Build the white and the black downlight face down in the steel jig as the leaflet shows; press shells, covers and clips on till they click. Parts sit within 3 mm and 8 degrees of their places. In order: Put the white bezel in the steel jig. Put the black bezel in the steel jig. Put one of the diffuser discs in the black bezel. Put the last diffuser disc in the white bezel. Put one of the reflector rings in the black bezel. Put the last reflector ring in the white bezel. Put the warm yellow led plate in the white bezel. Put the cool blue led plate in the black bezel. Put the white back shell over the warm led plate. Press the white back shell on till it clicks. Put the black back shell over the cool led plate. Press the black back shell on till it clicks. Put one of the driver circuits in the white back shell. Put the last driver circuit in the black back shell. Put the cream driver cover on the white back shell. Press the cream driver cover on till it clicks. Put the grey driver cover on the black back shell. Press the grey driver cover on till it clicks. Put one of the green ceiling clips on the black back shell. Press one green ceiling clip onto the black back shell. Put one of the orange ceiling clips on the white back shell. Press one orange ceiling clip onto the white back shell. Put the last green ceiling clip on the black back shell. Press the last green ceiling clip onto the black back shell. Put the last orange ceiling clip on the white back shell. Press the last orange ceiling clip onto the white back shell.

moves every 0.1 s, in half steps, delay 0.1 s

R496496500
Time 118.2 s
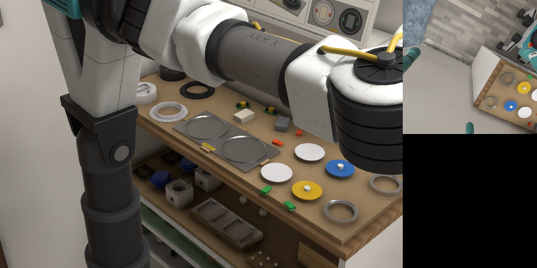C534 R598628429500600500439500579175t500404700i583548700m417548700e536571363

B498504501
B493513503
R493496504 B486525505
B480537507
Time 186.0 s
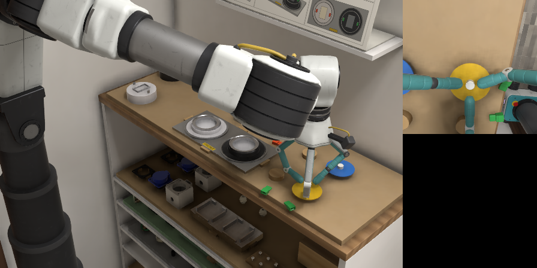C534 R553706494500600500404500472024t500482668i516509668m484509668e518598416

R497506499
hold
R496500500
Rt500503500i497498500m503499500
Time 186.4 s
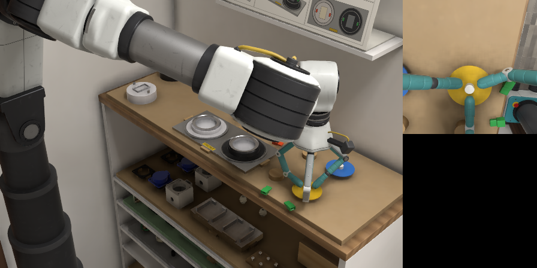C534 R553708494500600500404500472024t500482668i516509668m484509668e518599417

R496498502t500505500i495497500m505498500
Rt500505500m505498500
Rt500505500i495497500m504497500
Rt500505500i495497500m504497500
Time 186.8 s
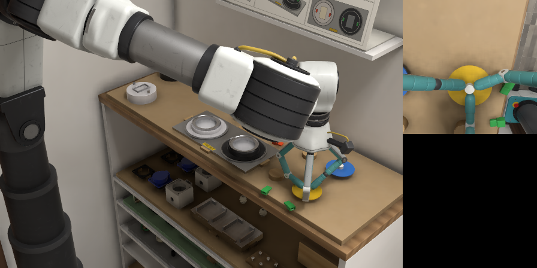C534 R552708494500600500404500472013t500487668i511507668m489507668e518599417

Rt500501500i499500500m501499500
Rt500502498i497498497m503498497
Rt500504496i494496495m506497495
hold
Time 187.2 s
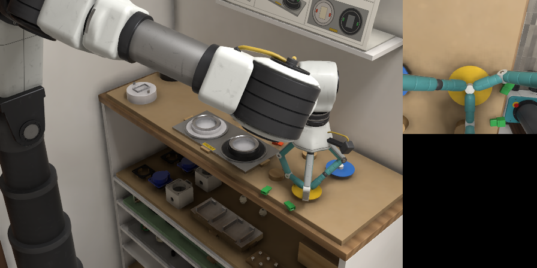C534 R552708494500600500404500472010t500488667i510506668m490506667e518599417

Ri495497497m505497497
Rm505497498
hold
hold
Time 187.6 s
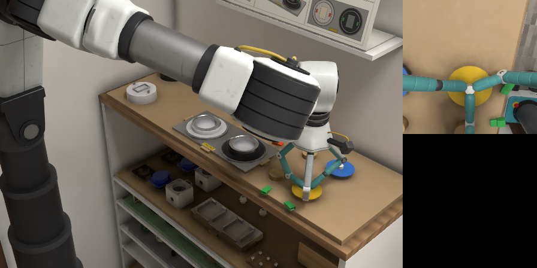C534 R552708494500600500404500472009t500489666i509506667m490506667e518599417

R494468505
R485442515498504501500
R463436545500514500500
R439452574498524501500
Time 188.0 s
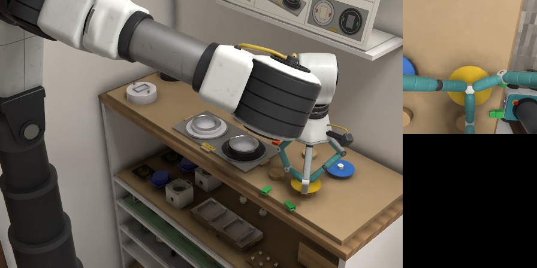C534 R551703496500600500404500473009t500489666i509506667m490506667e518598416

R423474598500532500500
R417488608498534501500
R413496609500536500500
R412498607500536500500e522536578
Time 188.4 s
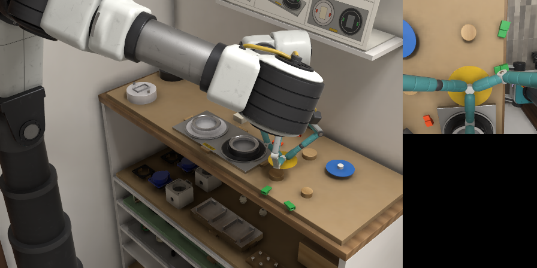C534 R539699512500600499400500491009t500489666i509506667m490506667e521601423

R412498607500536500500
R413498609500536500500
R413498609500534500500
R413498609500534500500
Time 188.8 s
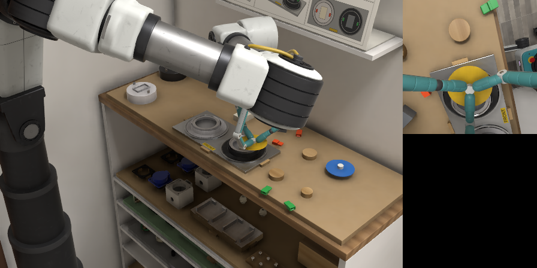C534 R524699530500600499401500513009t500489666i509506667m490506667e524609439

R413498609500536500500
R412498607500536500500
R415498604500534500500
R419500598500532500500
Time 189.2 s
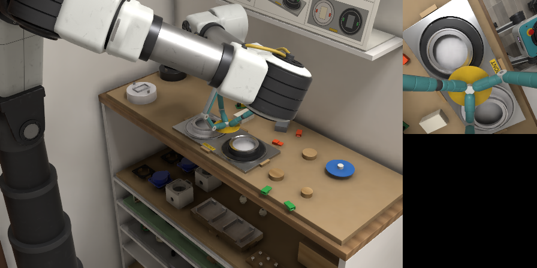C534 R509699549499600499406500533009t500489666i509506667m490506667e524617458

R436510577502526499500t500503499m506498497
R456520553502518499500
R477518526
hold
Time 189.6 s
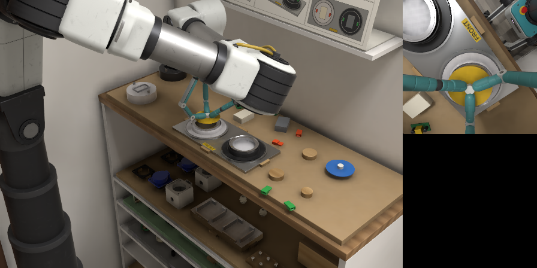C534 R499701562499600499412500547009t500489667i510506667m491506667e521623473

hold
hold
R498512501
R501522502501500497500
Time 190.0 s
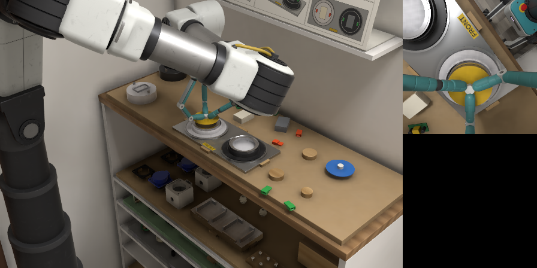C534 R498702562499600500412500547009t500489667i510506667m491506667e521624474

R501524502
R498516501
R498506501
Ri496497498m504498498
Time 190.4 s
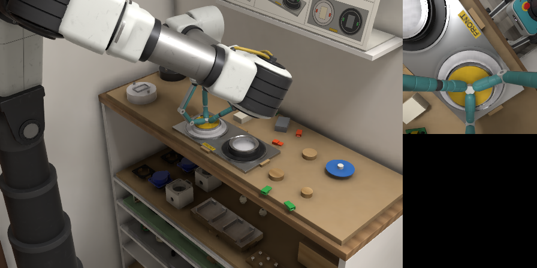C534 R499705563500600500412500547009t500489666i510506667m491506667e520626474

Rt500501500i499499499m501499499
Rt500499500i501500500m499500500
Rt500498500i501501500m499501500
Rt500497501i501501500m498501500
Rt500496501i502501500m498501500
Rt500495501i504502500m497502500
Rt500495501
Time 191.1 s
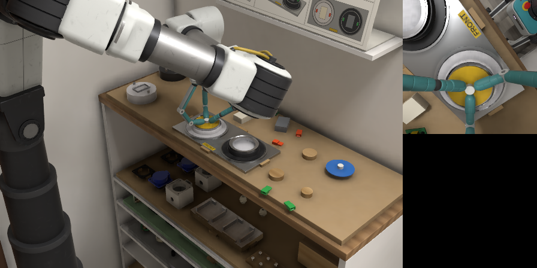C534 R499706563501600500412500547014t500487665i512507667m488507667e520626474

R497502499t500495502i502501500
Rt500496502
hold
R497502499498500501500
hold
Rt500497503
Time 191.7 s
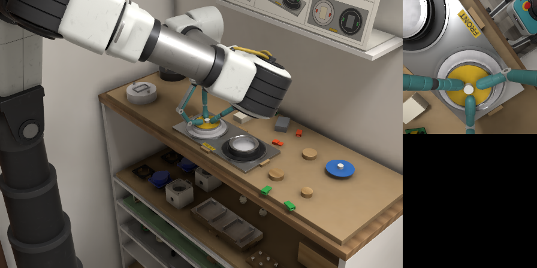C534 R499706563501600500412501547020t500484665i515508667m486509667e520626474

hold
Rt500497503
hold
hold
Rt500497503
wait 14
Rt500497502
hold
hold
hold
R499496498t500498501
R501474497
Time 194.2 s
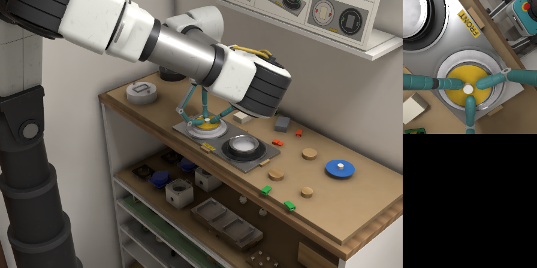C534 R499706563500600499412501547020t500483667i515508667m486509667e520626474

R508448494499496498500e517470490
R532436479500484496500t500501500m499500500e525456473
R557444461500470491500e529450452
R582468443501458488500
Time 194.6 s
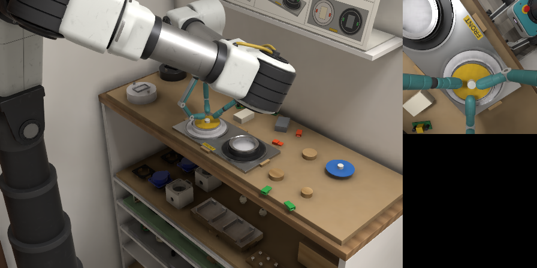C534 R501699562501600500411502545021t500481668i515508667m486509667e522622473

R596488435501450487500t500499500i501501501m499500501
R601502433501448487500
R603508432501448487500
R603510432501448487500
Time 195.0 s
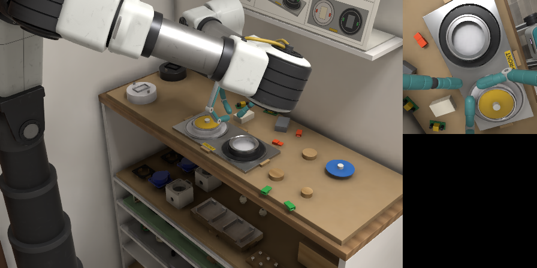C534 R517696552509600502402508519023t500482668i515509668m485509668e526615460

R603510432500448485500
R603508432500448485500
R602508430500448485500
R602508430500448485500
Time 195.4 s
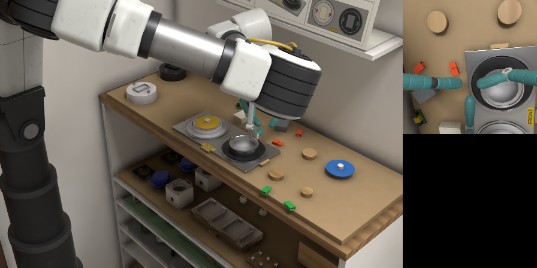C534 R536698540515599506402516488023t500481668i515509668m485509668e526609446

R604508429502448484500
R602510430501448487500
R602510430501448487500e487464438
R599508433501450487500
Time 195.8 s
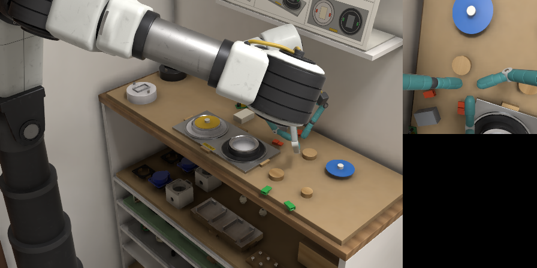C534 R555700529521597512412524459023t500481668i515509668m485509668e524604433

R595506438502452486500
R579504447501460488500
R559502460502470490500
R531500477501482493500
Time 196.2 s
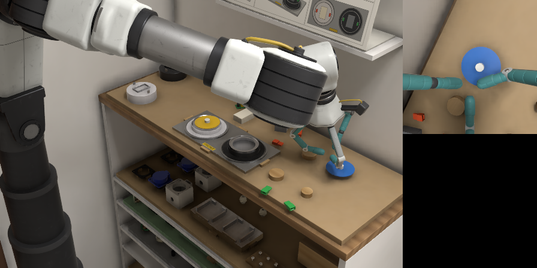C534 R573702518523595519429530436023t500481668i515509668m485509668e522600425

R513498490
R501498497499498498500
hold
hold
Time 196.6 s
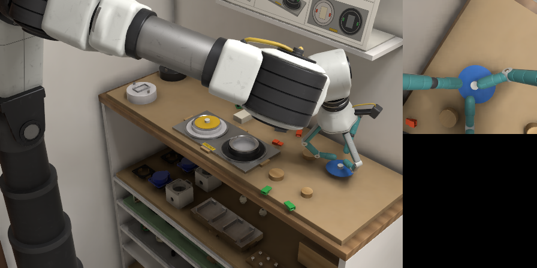C534 R577702515524595521436532431023t500481668i515509668m485509668e522599423

R496508500
R493518499
R493524499
R496522500
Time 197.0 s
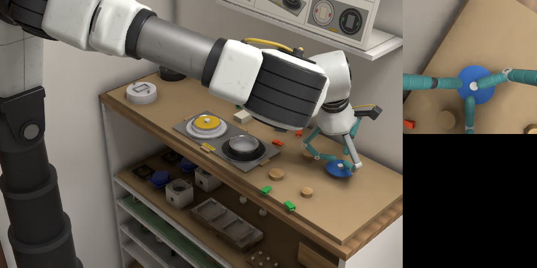C534 R577704515524595521435532431023t500481668i515509668m485509668e522599424

R496514502
R496510500
hold
hold
